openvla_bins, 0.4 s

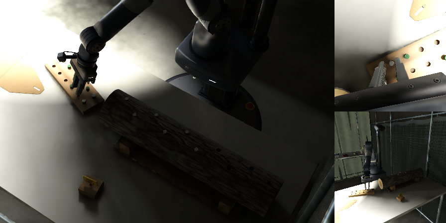R -319 -83 1820, -34 67 66, -48 -73 49, 24. Base. Camera 1519, 5 -57 -82

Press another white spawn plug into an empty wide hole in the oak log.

127 134 135 128 128 128 56 128 128 128
